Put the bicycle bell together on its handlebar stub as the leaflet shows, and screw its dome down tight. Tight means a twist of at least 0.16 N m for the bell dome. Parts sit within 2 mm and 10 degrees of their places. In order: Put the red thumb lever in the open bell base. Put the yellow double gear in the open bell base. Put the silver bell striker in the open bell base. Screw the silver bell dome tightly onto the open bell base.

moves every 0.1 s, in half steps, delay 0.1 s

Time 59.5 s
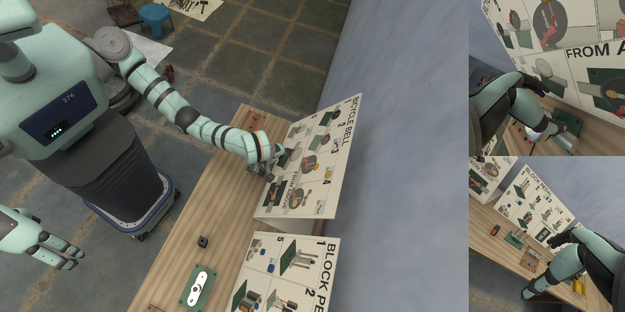C562 R432600265500600500584500445081t513490603i518589604m503590605e355582239 L543664339499600501420500441059t513497604i518426605m504426605e471654369

L443498580i500499500
L451498584t493496500m500499500e472554528
L445500536t493492501
L440502471
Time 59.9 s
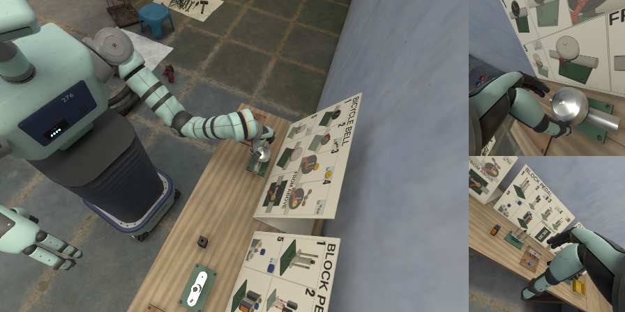C562 R432600265500600500584500445081t513490603i518589604m503590605e355582239 L531663354501600500419500441061t513498604i518425605m504424605e462667371

L487500441t500499500
L541496433
L554496422500500500500
L545496419i502508501e543430485
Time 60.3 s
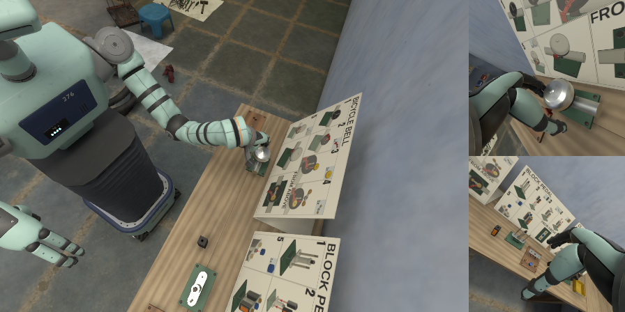C562 R433600266500600500584500446081t513490603i518589604m503590605e355582239 L532664342500600501420500440065t512496604i517418604m503419605e465658365

L551496470i501506501m501509500e547448512
L557494535i500501500e545474540
L511494565m500501500e509524537
L454496571e470564522
